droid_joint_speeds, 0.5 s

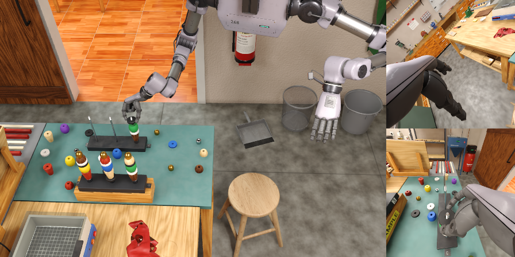R joints -18 19 106 -24 -71 122, 378 -471 193, 51 -1 -86, -12 -99 -6, 27, tips 16 14 125, 22 67 125, 5 45 65, -12 43 58, -28 39 53. L joints 4 74 125 -122 71 -144, 418 341 433, 0 0 -100, -100 0 0, 96, tips 15 12 123, 26 -105 124, 5 -106 125, -16 -106 122, -40 -102 103. Torso joints 801. Base. Camera 1455 284 1482, -63 -26 -73, -34 94 -5

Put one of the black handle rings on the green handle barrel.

[0.01, -0.04, -0.13, -0.05, 0.11, 0.04, 0.88, 0.000, 0.002, -0.001, 0.000, 0.000, 0.000, 0.000, 0.000, 0.000, 0.000, -0.002, 0.000, 0.000, 0.000, 0.000, 0.00, 0.00, 0.00, 0.00, 0.00, 0.00, 0.00, 0.000, 0.000, 0.000, 0.000, 0.000, 0.000, 0.000, 0.000, 0.000, 0.000, 0.000, 0.000, 0.000, 0.000, 0.000, 0.000, 0.000, 0.000, 0.000]
